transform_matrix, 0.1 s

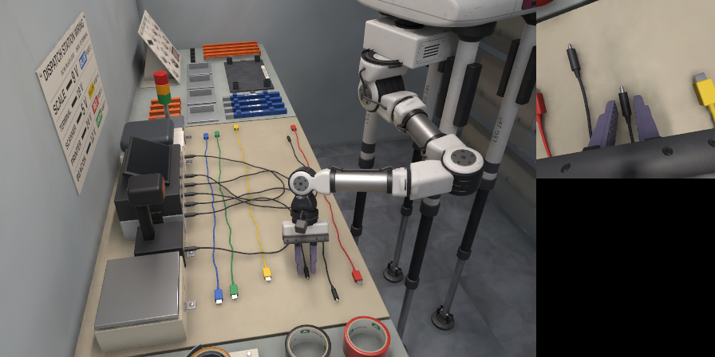R 637 233 835, 19 39 -90, 91 -42 1, 23. Base. Camera 1073 865 1649, -38 -72 -57, -88 48 -2
matrix: 0.380 0.905 0.190 0.637 0.815 -0.425 0.394 0.233 0.437 0.005 -0.899 0.835; gripper: 0.023
base: 0.000 0.000 0.000

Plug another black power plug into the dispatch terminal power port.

matrix: 0.379 0.906 0.189 0.637 0.816 -0.424 0.394 0.233 0.437 0.005 -0.900 0.834; gripper: 0.000
